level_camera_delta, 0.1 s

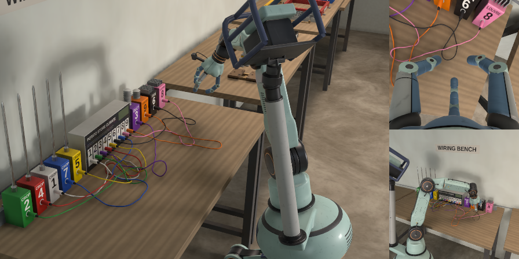R 49 834 2079, -44 88 18, 49 7 87, 57, tips 0 -37 147, 32 19 147, -32 19 147. Base. Camera 1005, 1 45 90, 100 -3 0

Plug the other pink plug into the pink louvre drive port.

done
